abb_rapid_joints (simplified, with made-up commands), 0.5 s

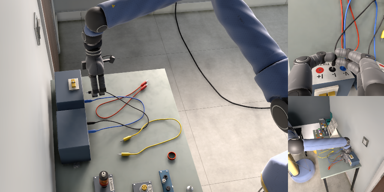R joints -6 110 -10 92 -66 34 14, 574 -772 43, 8 28 -96, 10 95 29, 0, tips 0 -14 159, 15 6 159, -15 10 160. Torso joints 566. Base. Camera 882 181 1248, -31 -55 -77, -90 42 6
MoveAbsJ [-6.4,109.6,-9.9,92.2,-65.6,34.4,14.2], v10, fine, tool0;
g_MoveTo 0.0;
Set_thumb [0.0,-14.2,158.9];
Set_index [15.2,6.4,159.0];
Set_middle [-15.2,9.7,160.3];
Set_torso [566.0];
Set_base [0.0,0.0,0.0];

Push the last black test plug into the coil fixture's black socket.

MoveAbsJ [-7.2,109.1,-9.3,91.7,-64.3,34.0,12.7], v20, fine, tool0;
Set_thumb [0.0,-7.4,154.8];
Set_index [15.2,3.6,157.3];
Set_middle [-15.2,3.1,157.4];
